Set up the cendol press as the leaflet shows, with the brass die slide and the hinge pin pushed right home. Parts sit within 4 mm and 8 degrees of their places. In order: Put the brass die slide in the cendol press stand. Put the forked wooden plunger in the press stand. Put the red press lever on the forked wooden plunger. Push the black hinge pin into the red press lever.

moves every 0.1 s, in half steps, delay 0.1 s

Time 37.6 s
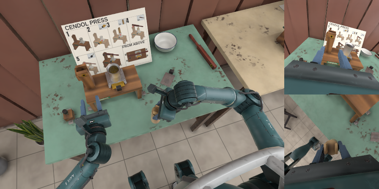C563 R512665316466594507520500598042e596649321 L446648321467520592594499534044e420663216

B548491559
B547491558
B541492552
B529494538
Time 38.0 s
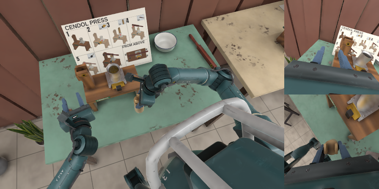C563 R489666330466594500501501600042e569649353 L423649324451520585586499551044e417663214

B515497519
hold
hold
hold
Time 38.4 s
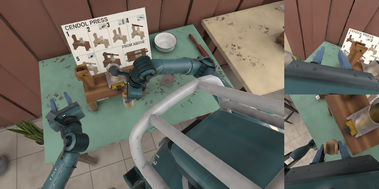C563 R483666333466594498496501600042e563649357 L417649323446520582583499555044e417663214

hold
hold
hold
R498476503500496500500e499474509
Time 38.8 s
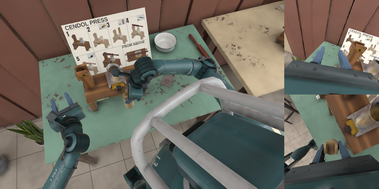C563 R483666333465594498496501600042e564649357 L417649323446520582584499555044e417663214

R494452508500490500500e494450515
R494434513500488500500e488446514
R492426514500486500500e488438514
R490414515500484500500e488420514
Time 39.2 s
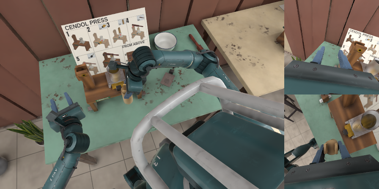C563 R481652335466594495487501599042e561637360 L417649323446520582584499555044e417663214

R488406516500482500500e490410510
R486404520502482501500e487414505
R484412526502482501500e485418497
R479426534500482500500e483432493
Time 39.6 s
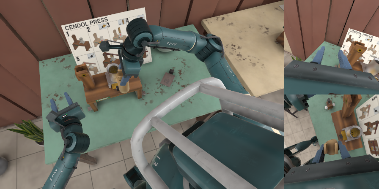C563 R478632339467594491474500596042e559619361 L417648323446520582584499555044e417663214

R472442544500482500500e475458490
R466464555502482501500
R462484561502482501500
R462506564502482501500
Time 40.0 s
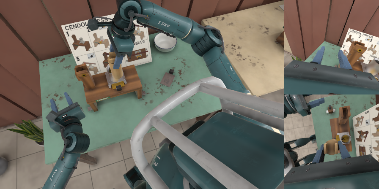C563 R471623351468594486460500592042e552611359 L417649323446520582583499555044e417663214

R463522562502484501500
R468530553502486501500
R475530539503490500500
R483526527501494498500
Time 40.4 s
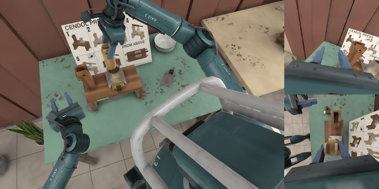C563 R464629362470594483450500587042e546612356 L417649323446520582583499555044e417663214

R490520518500496500500
hold
R499502502
hold
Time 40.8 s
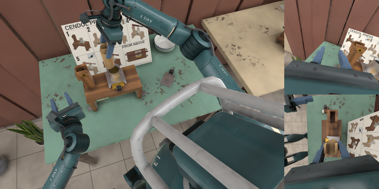C563 R463632364470594482449500586042e544612355 L417649323446520582584499555044e417663214

R500500500
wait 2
R506506499
R510516500498502499500
R512524501
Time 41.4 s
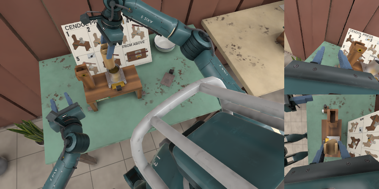C563 R464633364471594482449500586042e545614356 L417649323446520582584499555044e417663214

R510528500497502500500
R507534500
R504540501
R500550500
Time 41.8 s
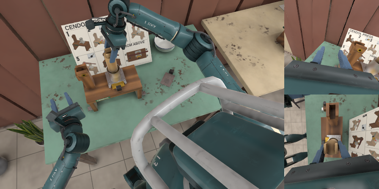C563 R465640364470594482450501587042e548617358 L417649323446520582584499555044e417663214

R500556500
R501556498
R500550500
R500538500
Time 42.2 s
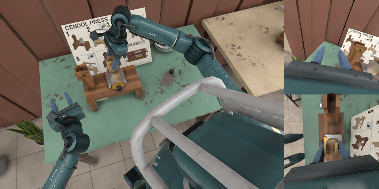C563 R465653364470594482450501587042e551625359 L417649323446520582584499555044e417663214

R500528500
R500518500
R500510500
hold
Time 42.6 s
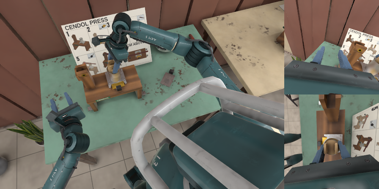C563 R465657364470594482450501587042e551628359 L417649323446520582584499555044e417663214

hold
R500504500498500499520
hold
hold
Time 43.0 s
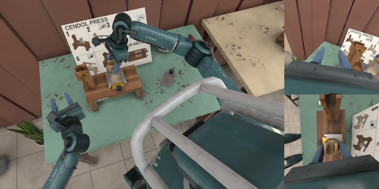C563 R466657363471594481450502587055e552628359 L417648323446520582584499555044e417663214

hold
R495504511
hold
R495496511
R495480511
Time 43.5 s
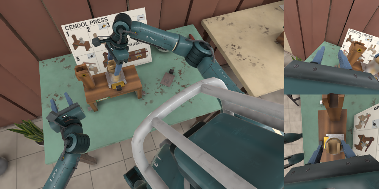C563 R466657363471594480450503586060e552628359 L417648323446520582584499555044e417663214

R500464514503504502500
R513464509503506500500
R530472514501510498500
R544484521498516496500
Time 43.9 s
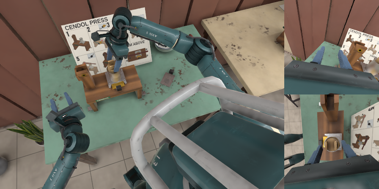C563 R468650365471594483453502588062e554624360 L417649323446520582584499555044e417663214

R561500528496522495500
R576514534497528493500
R586528541499532492497
R592534543499534492500
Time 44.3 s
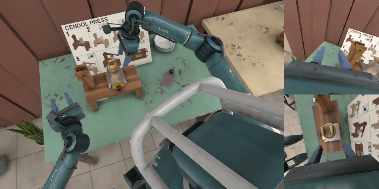C563 R482651372472595487470505595061e568626363 L417649323446520582584499555044e417663214

R592536543496534492500
R594534544496534492500
R594534544497534490500
R595534542497534490500
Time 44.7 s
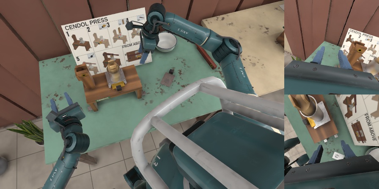C563 R503659382474596492497508600059e586630363 L417649323446520582584499555044e417663214

R595536542497534490500
R595536542499534492500
R594536544499534492497
R594536544499532492500
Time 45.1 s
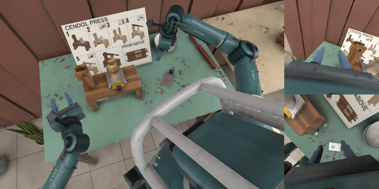C563 R521666391478598496520509598059e598631360 L417649323446520582584499555044e417663214

R594534544497532490500
R595534542497534490500
R595536542499536492500
R595536542499534492500
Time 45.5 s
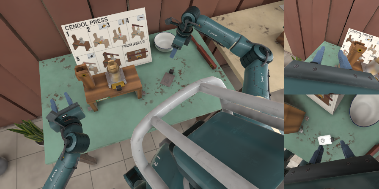C563 R544674401485599499548508588056e611632355 L417649323446520582584499555044e417663214

R595534542499534492500
R595534542499534492500
R597534543499534492497
R595534542497534490500
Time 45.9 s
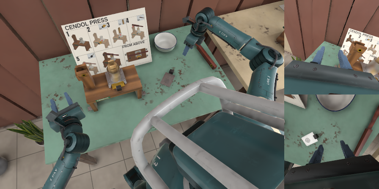C563 R563681410490599501567507574056e616632352 L417649323446520582584499555044e417663214

R593534541497534490500
R589534540499532492500
R581530538500528493500
R565522529499524494500
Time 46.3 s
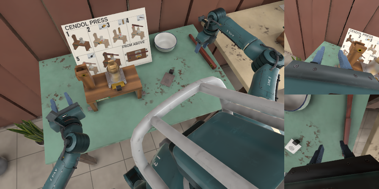C563 R583689419496600500584503555053e618633352 L417649323446520582584499555044e417663214

R548516522499518494500
R533512516501512496500
R520506509
R508502503501502498500
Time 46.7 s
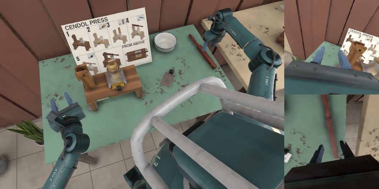C563 R595693424499600499591501541053e615634353 L417649323446520582584499555044e417663214

hold
hold
hold
hold
R501516496498502503491
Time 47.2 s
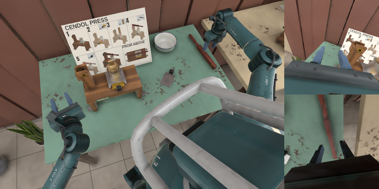C563 R596693425500600500591500541053e615634353 L417649323446520582584499555044e417663214

R501534491497502505487
R501550491498502503500
R502556494498502503500
R501554496
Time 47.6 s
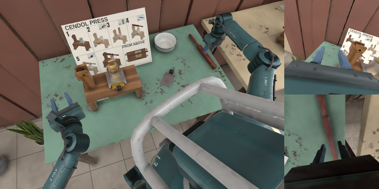C563 R596701423497600498592503540040e615637352 L417649323446520582584499555044e417663214

R501546498
R500530500
R500516500
hold
